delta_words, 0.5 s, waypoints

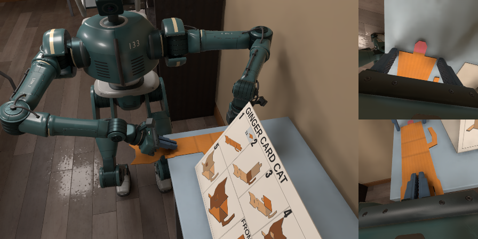R -38 781 701, 84 53 15, 18 0 -98, 5. L 194 787 745, 0 100 0, 19 0 -98, 89. Base. Camera 799, -1 68 73, 100 2 0

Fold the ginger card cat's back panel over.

R left 1 down 9 tipleft 1 open 3 L down 1 tipaway 0 close 6
